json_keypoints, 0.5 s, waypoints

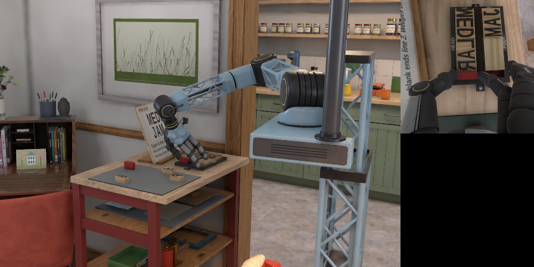R 632 -331 41, -12 -46 -88, -97 26 0, 43, tips 0 -34 175, 30 94 177, 0 32 178, -30 94 176. Base. Camera -229 1670 616, 36 -91 -21, -93 -37 1
{"arm": {"points": [647.0, -275.6, 146.5, 662.3, -339.5, 41.3, 601.7, -323.3, 41.3], "thumb": [0.0, -34.0, 175.2], "index": [30.3, 94.2, 176.5], "middle": [0.0, 32.0, 177.9], "ring": [-30.3, 94.4, 176.2]}, "base": [0.0, 0.0, 0.000]}

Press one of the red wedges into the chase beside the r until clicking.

{"arm": {"points": [647.6, -273.3, 164.0, 663.6, -337.1, 58.8, 602.2, -320.8, 58.7], "thumb": [0.0, -35.2, 175.2], "index": [30.3, 94.1, 176.6], "middle": [0.0, 31.0, 177.7], "ring": [-30.3, 94.2, 176.2]}}
